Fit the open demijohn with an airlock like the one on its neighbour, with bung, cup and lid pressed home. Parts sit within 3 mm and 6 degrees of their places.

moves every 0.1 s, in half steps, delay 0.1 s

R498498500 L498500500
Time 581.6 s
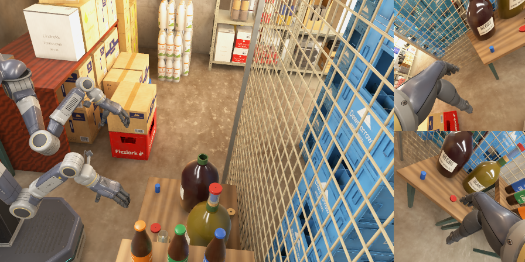C538 R435735430500600500600500506096t515488623i521606624m504606625r487607622l472604602e355737422 L417714526500600500400500494096t515512623i521394624m504394625r487393622l472396602e358703473

hold
Li501500500r500511501l500502501
Li502500500m501500500r500542494l502524507
Li502500500m502500500r502563467l506554496
Lr503549448l507560468
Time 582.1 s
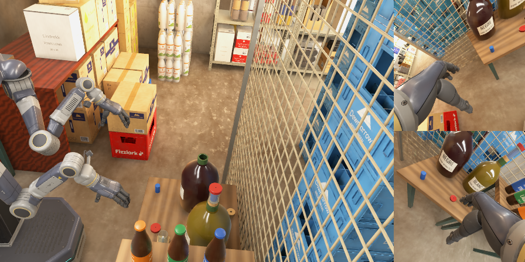C538 R435735430500600500600500506096t515488623i521606624m504606625r487607622l472604602e355737422 L417715526500600500400500494096t515512623i523395624m505394625r487425619l473412608e358704473

Ll505537455
Ll501510466
Ll500500486
Lr500500498l500498495
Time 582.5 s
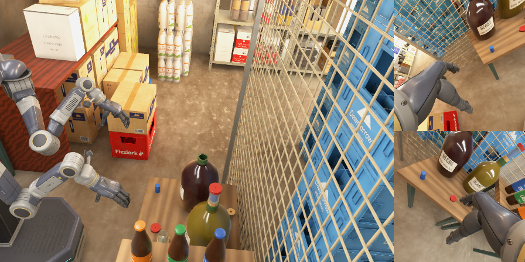C538 R435735430500600500600500506096t515488623i521606624m504606625r487607622l472604602e355737422 L417715526500600500400500494096t515512623i523394624m506394625r490460571l479462564e358704473

L500498502r500499496l500499497
L505494503500500498500
L513490506501502494500r500500498e508504509
L522484508502502489500r500500499e511510516
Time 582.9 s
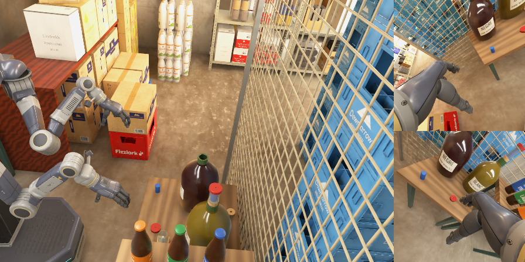C538 R435735430500600500600500506096t515488623i521606624m504606625r487607622l472604602e355737422 L418714527501600500400501494096t515512623i523394624m506394625r490460567l478461560e359703473

L530478511502502487500e518510521
L539472514502504486500e523510528
L545468517503506481500e525512536
L552466519504508479500e526516542
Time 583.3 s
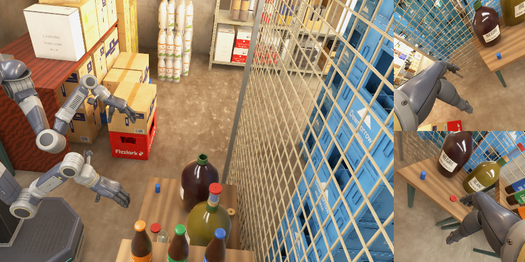C538 R435735430500600500600500506096t515488623i521606624m504606625r487607622l472604602e355737422 L426709529511599502401511497096t515512623i523394624m506394625r490460566l478461560e363705478

L554464521504510479500e529518548
L556460521504510477500e530518556
L556460519504510477500e527520562
L556460519504512477500e524522569
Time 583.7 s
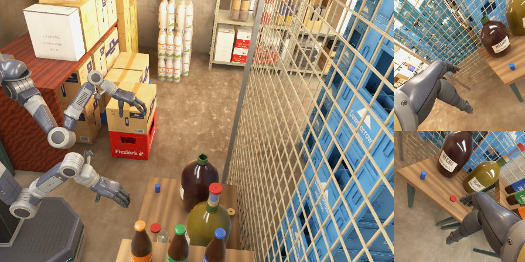C538 R435735430500600500600500506096t515488623i521606624m504606625r487607622l472604602e355737422 L440700534527596504404527505096t515512623i523394624m506394625r490460566l478461560e369709488

L554460519503514479500e523518575
L550460518503516479500e522516579
L544460517503516479500e519514584
L538460518503516481500e515510589
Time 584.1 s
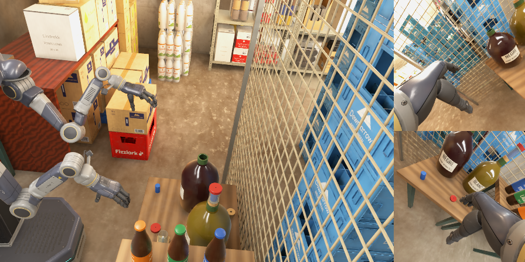C538 R435735430500600500600500506096t515488623i521606624m504606625r487607622l472604602e355737422 L452691538542591503410541516096t515512623i523394624m506394625r490460566l478461560e374712504

L532460519504518485500e510504592
L525464518504518487500e505502597
R498500500 L520474519502516489500e499500598
L516486522501516496500e493498599
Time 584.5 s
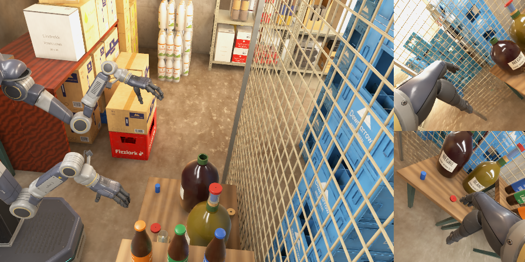C538 R435735430500600500600500506096t515488623i521606624m504606625r487607622l472604602e355737422 L460683542550586500417548529096t515512623i523394624m506394625r490460566l478461560e377714525

L511496527500514500500e485494600
L503506532501512504500e477492599
L498510535501512506500e472484598
L492512538502510510500e469478593
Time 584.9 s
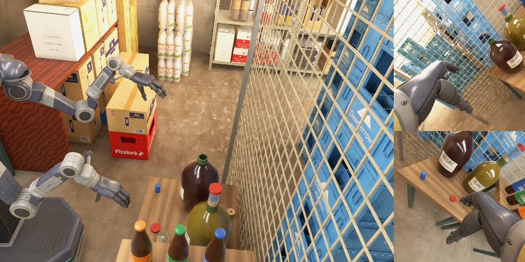C538 R435735430500600500600500506096t515488623i521606624m504606625r487607622l472604602e355737422 L462684548549587496420546538096t515512623i523394624m506394625r490460566l478461560e374712547

L489514544502506512500e467470589
L486512549506502513500e464464585
L483512554508500513500e463456579
L480514558509498515500e462452574
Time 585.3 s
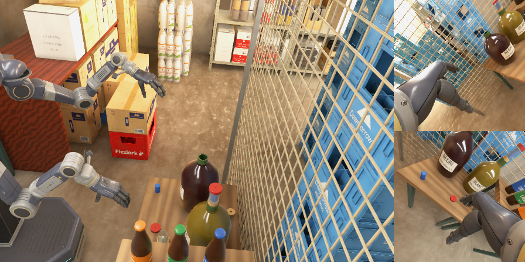C538 R435735430500600500600500506096t515488623i521606624m504606625r487607622l472604602e355737422 L459687558540592498417537542096t515512623i523394624m506394625r490460566l478461560e366706567

L477516565511494516500e459450568
L473520570511492518500e458448560
L468522573509490519500e454450553
L462522576507488517500e455456544
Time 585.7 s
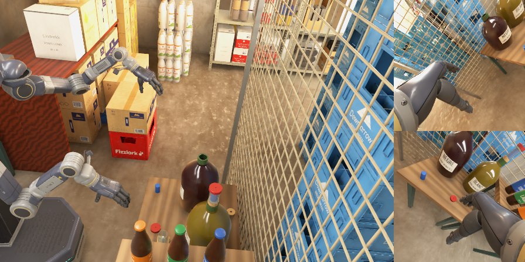C538 R435735430500600500600500506096t515488623i521606624m504606625r487607622l472604602e355738422 L454692574527596506411522540096t515512623i523394624m506394625r490460566l478461560e357695582

L460522574505488517500e456456538
L459522570505486515500e461456533
L461520566505486515500e462460527
L462518559502488514500e467468520
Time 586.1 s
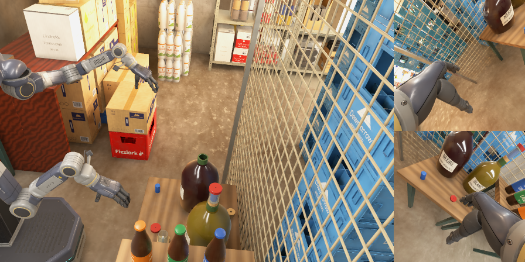C538 R435735430500600500600500506096t515488623i521606624m504606625r487607622l472604602e355737422 L445698591514598512406509531096t515512623i523394624m506394625r490460566l478461560e346685592

L464516551502488512500e470474515
L467512542502490510500e478476512
L473508533501492506500e483482509
L481504521501494504500e489486506
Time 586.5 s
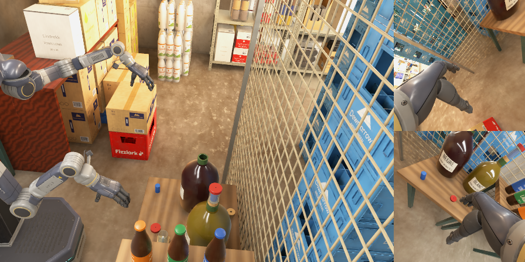C538 R435735430500600500600500506096t515488623i521606624m504606625r487607622l472604602e355737422 L437701602504599514403501524096t515512623i523394624m506394625r490460566l478461560e339679595

L490502510
L494498503
hold
hold
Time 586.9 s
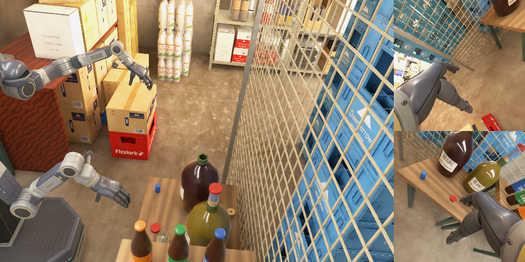C538 R435735430500600500600500506096t515488623i521606624m504606625r487607622l472604602e355738422 L435702605503599514402499522096t515512623i523394624m506394625r490460566l478461560e337677596

hold
hold
L497496496
L497496494
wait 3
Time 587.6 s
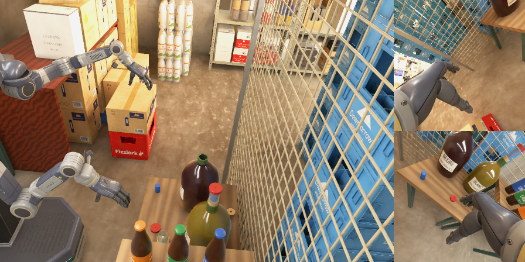C538 R435735430500600500600500506096t515488623i521606624m504606625r487607622l472604602e355738422 L435702604503599514402499522096t515512623i523394624m506394625r490460566l478461560e337677596

B500501498
B501505494
B501511487
B502516479
B503522472
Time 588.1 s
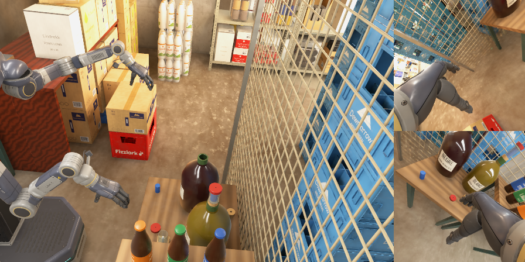C538 R434735429500600500600500504096t515488623i521606624m504606625r487607622l472604602e354738423 L438701603503599515403499524096t515512623i523394624m506394625r490460566l478461560e339677598

B504527466
B505532460
B506536454
B506541448
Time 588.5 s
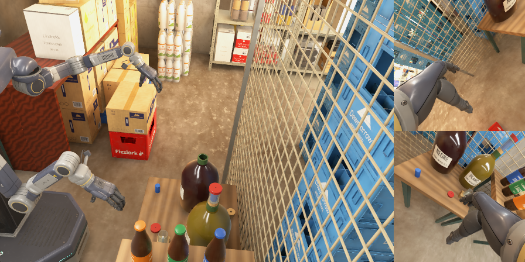C538 R430735427500600500600500494096t515488623i521606624m504606625r487607622l472604602e350738429 L452702600504599514406499533096t515512623i523394624m506394625r490460566l478461560e353677605

B507545443
L498498500 B508548438
B509552434
B510555430
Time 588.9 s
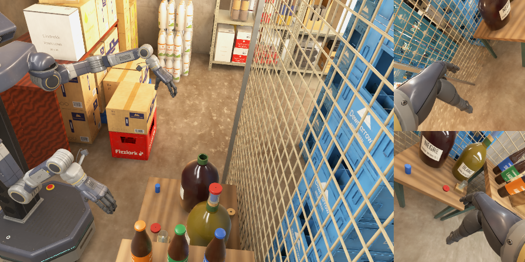C538 R423735425500600500597500477096t515488623i521606624m504606625r487607622l472604602e345738441 L474702592507599513413500549096t515512623i523394624m506394625r490460566l478461560e378677613

B511558426
B511560423
B511561421
B512563420
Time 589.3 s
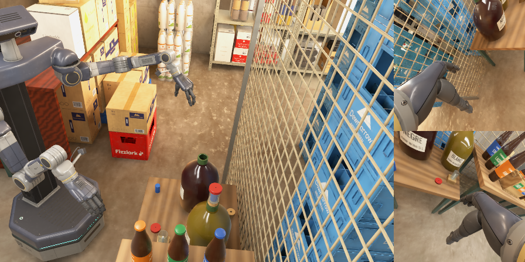C538 R414735424500600500590500455096t515488623i521606624m504606625r487607622l472604602e341738457 L501702575509599511426499568096t515512623i523394624m506394625r490460566l478461560e413677617

B512564418
B512564417
B512564418
B512563419
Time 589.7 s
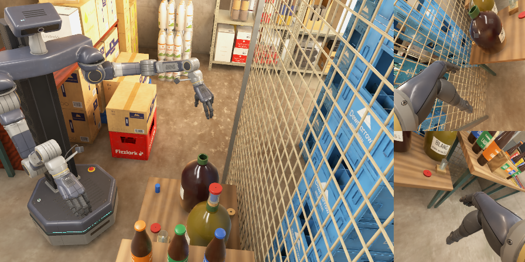C538 R404735425500600500575500434096t515488623i521606624m504606625r487607622l472604602e341738475 L526702549512599508446499584096t515512623i523394624m506394625r490460566l478461560e451677612

B512562420
B511561422
B510559424
B510557427
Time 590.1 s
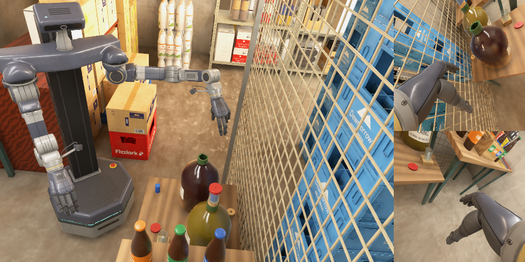C538 R394735428500600500557500418096t515488623i521606624m504606625r487607622l472604602e346738493 L543702518514599505468499595096t515512623i523394624m506394625r490460566l478461560e486677598

B510554431
B509551435
B508547440
B507543445
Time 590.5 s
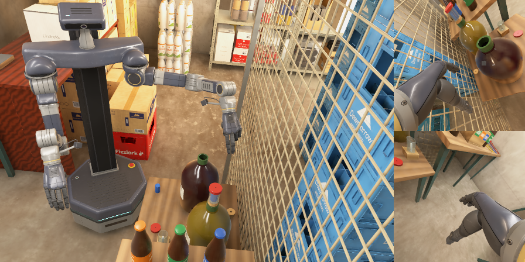C538 R386735433500600500538500407096t515488623i521606624m504606625r487607622l472604602e353738507 L552702489514599502489499599096t515512623i523394624m506394625r490460566l478461560e513677579

B506539450
B505535456
B504530462
B504524468
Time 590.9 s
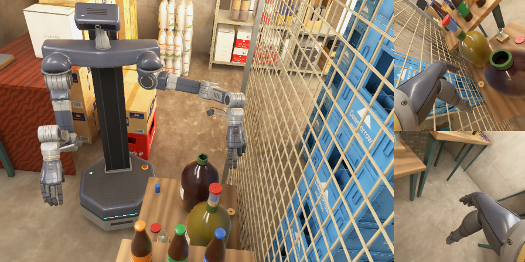C538 R382735438500600500523500403096t515488623i521606624m504606625r487607622l472604602e360738516 L553702467515599500505499600096t515512623i523394624m506394625r490460566l478461560e529677562

B503519475
B502514482
B501509489
hold
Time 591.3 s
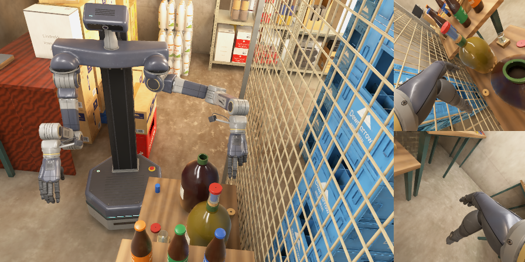C538 R379735440500600500515500401096t515488623i521606624m504606625r487607622l472604602e364738520 L553702456515599499513499599096t515512623i523394624m506394625r490460566l478461560e537677553

hold
hold
hold
hold
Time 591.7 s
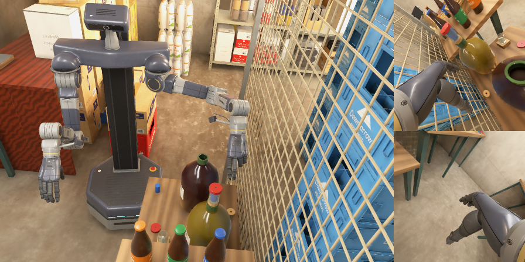C538 R379735441500600500514500401096t515488623i521606624m504606625r487607622l472604602e365738520 L553702455515599499514499599096t515512623i523394624m506394625r490460566l478461560e537677552

hold
hold
hold
L500516500499506496500t500496501i500507501m500504500
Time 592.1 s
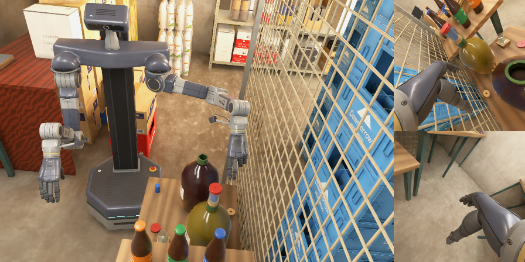C538 R379735441500600500514500401096t515488623i521606624m504606625r487607622l472604602e365738520 L553702455514599499514499599096t515512623i523394624m506394625r490460566l478461560e537677552

L504538499499512492500t500488501i500515501m500512500
L509560494498516488500i501514501m500512500
L514576489497520484500t500487500i501511500m500512500
L520586488495526483500t500488500i500511500m500512500e490544500
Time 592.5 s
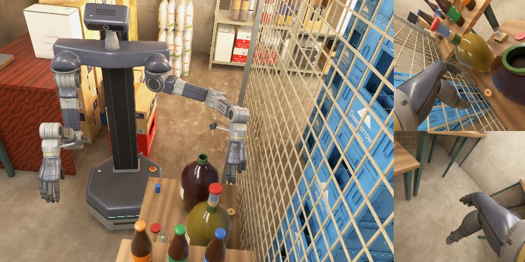C538 R379735441500600500514500401096t515488623i521606624m504606625r487607622l472604602e365738520 L555712453521598496523499597078t515501624i524410626m506406625r490460566l478461560e537682552

L523588494493530483500t500488500m500512500e488548502
L520592501493530485500t500494500m500505500e485552507
L515598506494530487500t500496500i500502500m500504500e483554505
L511600506492526487500t500491499i500505499m500504499r500500499l501500499e480554503
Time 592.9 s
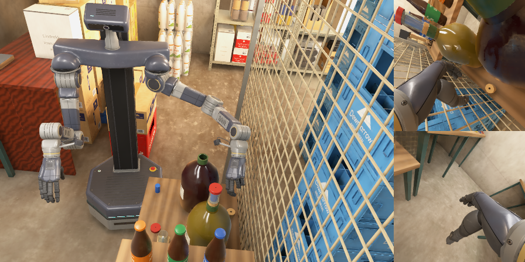C538 R379735441500600500514500401096t515488623i521606624m504606625r487607622l472604602e365738520 L560733452530594486544499590056t515489624i523419626m506417625r490460566l478461560e534693553

L507596505492522489500t500498500i500501500m500502500r499500500l501500500
L501580504495518493500i500499500r499500500
L499562504497514494500r500500501
L499544504497508494500
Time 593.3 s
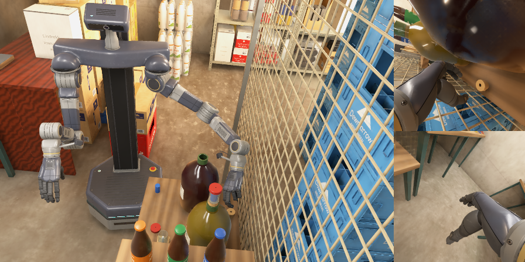C538 R379735441500600500514500401096t515488623i521606624m504606625r487607622l472604602e365738520 L562753452533591477558500582051t515486624i524420625m506420625r490460566l479461560e529704553

L498532502497506496500
L498526502498506498500
L498524502498504498500
L498512502r500500499
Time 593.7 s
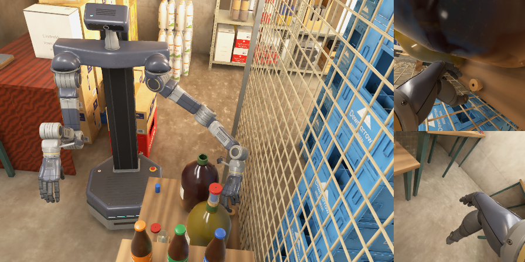C538 R379735441500600500514500401096t515488623i521606624m504606625r487607622l472604602e365738520 L562760452534590473562500579052t515486624i524420625m506419625r490460567l479461560e527708552

hold
L498496500
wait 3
L498498502
L498500502
L498514502
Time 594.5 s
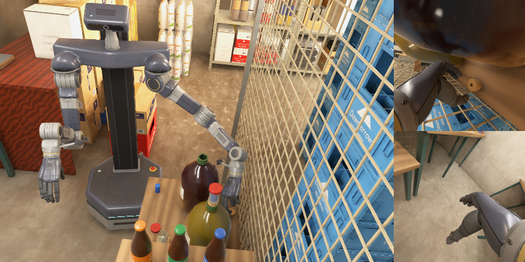C538 R379735441500600500514500401096t515488623i521606624m504606625r487607622l472604602e365738520 L562762452534590473562500578052t515486624i524420625m506419625r490460566l479461560e526709552

L498528502
L498538502e494506489
L498538500t500496500i500504500m500504500
L498530500t500495500i500505500m500505500
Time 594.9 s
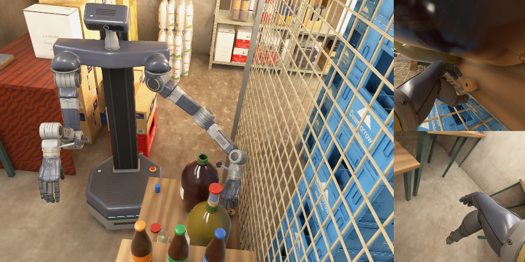C538 R379735441500600500514500401096t515488623i521606624m504606625r487607622l472604602e365738520 L562767452534590473562500578052t515486624i524420625m506419625r490460566l479461560e525711551

L496522503t500495500i500505500m500505500
L498510502t500496500i500505500m500505500
Lt500496500i500505500m500505500
Lt500496500i500505500m501505500
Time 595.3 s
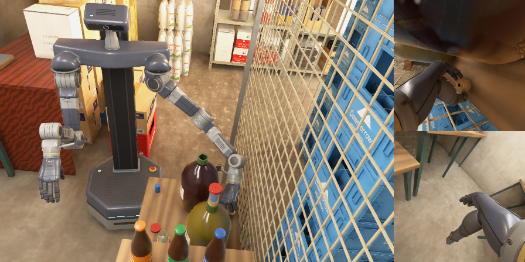C538 R379735441500600500514500401096t515488623i521606624m504606625r487607622l472604602e365738520 L562773453534590473562500578040t515481624i524426625m506426625r490460566l479461560e524712549

Lt500496500i500505500m501505500
Lt500501500i500501500m500505500
Lt500499500i500501500m500501500
Lt500490498i499505499m500503499r500500499l500500499
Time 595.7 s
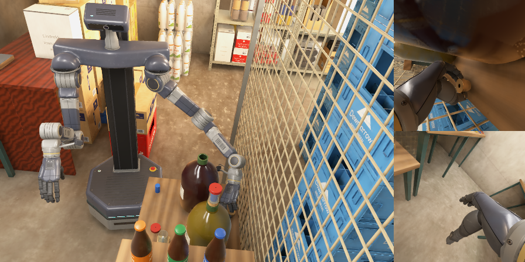C538 R379735441500600500514500401096t515488623i521606624m504606625r487607622l472604602e365738520 L562773452534590473562500578034t515480625i524430626m507431626r490460566l479461560e524712549

Lt501481496i499509498m500506497r500500497l500500497
Ll501500497
Lt502483496i499509498m499508497r500500497
L498494500t502483496i499510498r500500497l501499497
